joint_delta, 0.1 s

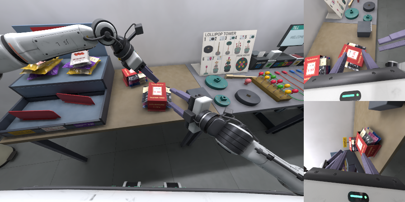R joints 13 46 -40 143 3 -54 -37, 464 -88 939, 83 45 -32, -36 1 -93, 60. L joints 97 32 -91 90 -79 54 -8, 566 3 983, 27 -56 -79, -90 -43 0, 60. Torso joints 314. Base. Camera 148 1 1280, 65 1 -76, 1 -100 0

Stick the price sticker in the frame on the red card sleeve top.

done
